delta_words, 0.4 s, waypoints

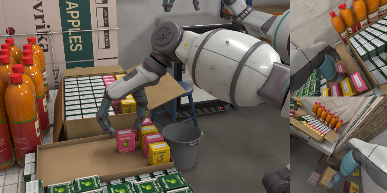R 171 196 1430, 0 100 0, -96 0 -26, 119, tips 21 -14 152, 30 130 154, 6 130 155. L -56 400 706, -3 100 -1, 95 3 30, 52, tips 21 -22 153, 33 -94 155, 9 -94 154. Base. Camera 622, 0 41 91, 100 0 0

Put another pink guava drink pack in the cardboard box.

R right 0t500500500 L left 8 down 18 near 2 tipaway 0 open 1t499501500i500500500m500500500 B500500500
